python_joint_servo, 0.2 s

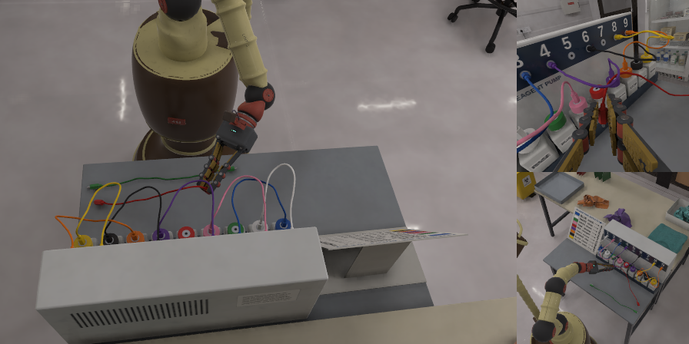R joints -41 -27 94 71 -95 57 -35, 592 179 884, 86 -36 -36, -44 -88 -17, 14. Torso joints 89. Base. Camera 1243 291 1904, -57 1 -82, -10 99 8
arm.servo_j([-0.711, -0.475, 1.649, 1.242, -1.658, 0.998, -0.605])
arm.gripper.move(0.014)
torso.move(0.089)
base.move(0.000, 0.000, 0.000)

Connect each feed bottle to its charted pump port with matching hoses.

arm.servo_j([-0.655, -0.393, 1.688, 1.240, -2.020, 1.115, -0.457])
arm.gripper.move(0.000)
